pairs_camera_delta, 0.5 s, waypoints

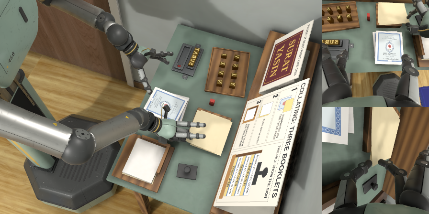R 100 121 1461, 77 35 54, 64 -31 -71, 14, tips 0 -17 145, 23 100 131, 0 14 147, -23 102 130. L -12 -124 1487, 63 59 51, -45 81 -38, 126, tips 0 76 145, 23 -102 129, 0 -74 147, -23 -102 129. Base. Camera 1413, -4 -44 -90

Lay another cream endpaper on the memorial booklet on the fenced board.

R: position x=-4 y=-5 z=-4 rotation rx=-5.9 ry=-0.5 rz=-15.7 grip=-14 thumb thumb_x=+0 thumb_y=+6 thumb_z=+1 index index_x=+0 index_y=+3 index_z=-2 middle middle_x=+0 middle_y=-8 middle_z=+0 ring ring_x=+0 ring_y=+1 ring_z=-1 | L: position x=+0 y=+0 z=+0 thumb thumb_x=+0 thumb_y=+0 thumb_z=+0 index index_x=+0 index_y=+0 index_z=+1 middle middle_x=+0 middle_y=+0 middle_z=+0 ring ring_x=+0 ring_y=+0 ring_z=+1 | base forward=+0 left=+0 turn_left=+0.0
